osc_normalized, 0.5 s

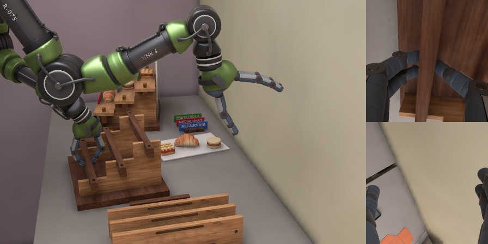R 692 -344 372, 74 -15 -65, 64 -13 76, 126, tips 0 -75 146, 12 74 147, -12 74 147. L 292 65 80, -5 2 -100, 99 10 -5, 14, tips 0 16 145, 12 -15 147, -12 -16 146. Base. Camera 308 -1334 753, 19 91 -37, 98 -21 0

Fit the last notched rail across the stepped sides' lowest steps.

[0.000, 0.000, 0.000, 0.000, 0.000, 0.000, -1.00, 0.000, 0.000, 0.000, 0.000, 0.000, 0.000, 0.000, 0.000, 0.000, 0.002, 0.006, -0.074, -0.046, -0.011, -0.001, 1.00, 0.000, 0.000, 0.000, 0.000, 0.000, 0.000, 0.000, 0.000, 0.000, 0.000, 0.000, 0.000]
